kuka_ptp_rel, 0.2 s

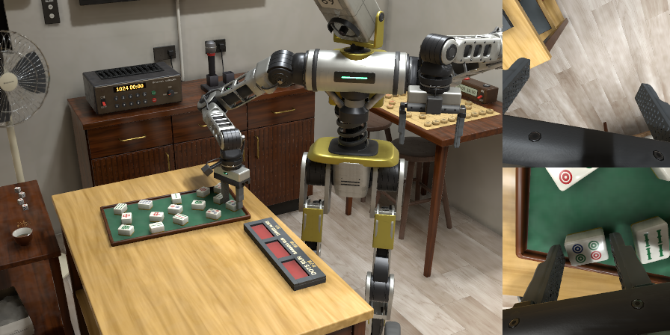R joints -28 56 6 130 -129 91 60, 249 -344 31, -1 0 -100, -50 -86 0, 48. L joints 122 32 -107 74 -65 98 -140, 506 197 377, 0 0 -100, 0 100 0, 110. Torso joints 448. Base. Camera 1840 98 903, -88 -21 -42, -22 97 -2

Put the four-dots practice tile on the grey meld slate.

R: PTP_REL {A1 -0.06, A2 -0.11, A3 -0.18, A4 -0.14, A5 -0.22, A6 -0.20, A7 -0.08}
